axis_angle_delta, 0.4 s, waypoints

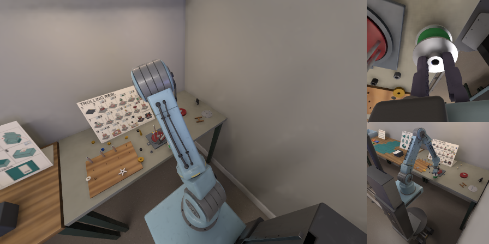R 439 -94 874, 0 0 -100, -86 -51 0, 19. Base. Camera 5 135 1512, 57 -44 -70, -61 -79 0

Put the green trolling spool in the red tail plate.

position: 3.3 1.0 8.2; rotation: 0.01 0.02 1.00 2.3; gripper: 0.9
